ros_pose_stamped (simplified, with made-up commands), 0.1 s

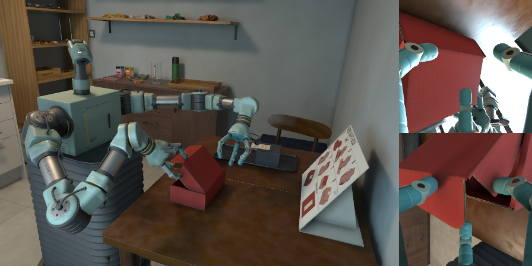R 461 2 137, 34 68 -65, -36 -55 -76, 72, tips 0 -44 147, 37 22 147, -38 22 146. L 617 149 137, -5 -63 -77, 94 -28 17, 72, tips 0 44 147, 38 -22 146, -38 -22 146. Base. Camera 933 -850 620, -39 86 -34, 90 43 4
right_pose: {position: {x: 0.4607, y: 0.0022, z: 0.1369}, orientation: {x: -0.876, y: 0.243, z: -0.080, w: 0.410}}
right_gripper: {position: 0.0715}
right_thumb: {thumb_x: 0.0000, thumb_y: -0.0439, thumb_z: 0.1467}
right_index: {index_x: 0.0375, index_y: 0.0222, index_z: 0.1466}
right_middle: {middle_x: -0.0379, middle_y: 0.0221, middle_z: 0.1464}
left_pose: {position: {x: 0.6174, y: 0.1493, z: 0.1365}, orientation: {x: 0.771, y: 0.540, z: -0.214, w: 0.262}}
left_gripper: {position: 0.0719}
left_thumb: {thumb_x: 0.0000, thumb_y: 0.0440, thumb_z: 0.1466}
left_index: {index_x: 0.0380, index_y: -0.0220, index_z: 0.1462}
left_middle: {middle_x: -0.0381, middle_y: -0.0220, middle_z: 0.1464}
base: {forward: 0.0000, left: 0.0000, turn_left: 0.000}

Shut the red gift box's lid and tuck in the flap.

right_pose: {position: {x: 0.4614, y: 0.0022, z: 0.1362}, orientation: {x: -0.876, y: 0.244, z: -0.079, w: 0.409}}
right_gripper: {position: 0.0677}
right_thumb: {thumb_x: 0.0000, thumb_y: -0.0402, thumb_z: 0.1467}
right_index: {index_x: 0.0364, index_y: 0.0203, index_z: 0.1465}
right_middle: {middle_x: -0.0381, middle_y: 0.0224, middle_z: 0.1464}
left_pose: {position: {x: 0.6212, y: 0.0966, z: 0.1071}, orientation: {x: 0.781, y: 0.526, z: -0.234, w: 0.242}}
left_gripper: {position: 0.0722}
left_thumb: {thumb_x: 0.0000, thumb_y: 0.0440, thumb_z: 0.1467}
left_index: {index_x: 0.0382, index_y: -0.0222, index_z: 0.1463}
left_middle: {middle_x: -0.0381, middle_y: -0.0221, middle_z: 0.1464}
base: {forward: 0.0000, left: 0.0001, turn_left: 0.000}
